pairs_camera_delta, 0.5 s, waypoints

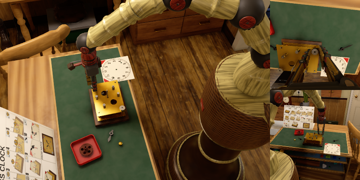R -196 -25 1362, -3 57 82, -37 -77 52, 32. Base. Camera 1220, 3 -57 -82

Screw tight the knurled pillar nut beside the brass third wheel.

position x=+1 y=+0 z=-1 rotation rx=+1.6 ry=-39.0 rz=-56.0 | base forward=+0 left=+0 turn_left=+0.0
